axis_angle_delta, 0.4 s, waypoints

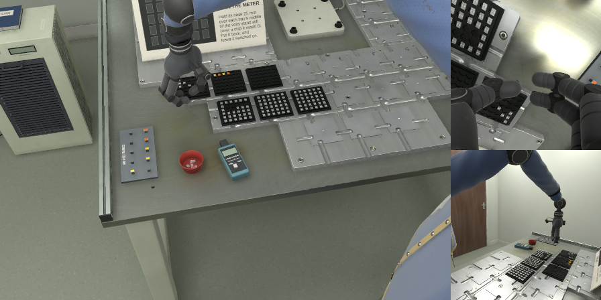R 883 -87 80, -1 -1 -100, 34 94 -1, 13, tips 0 -18 159, 15 17 160, -15 17 160. Base. Camera 195 644 1046, 39 -50 -77, -82 -58 -3

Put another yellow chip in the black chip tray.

position: 0.0 12.1 0.0; rotation: 0.02 -0.01 1.00 24.6; gripper: 1.2; thumb: 0.0 0.0 0.0; index: 0.0 0.0 0.0; middle: 0.0 -0.1 0.0
base: 0.0 0.0 0.0
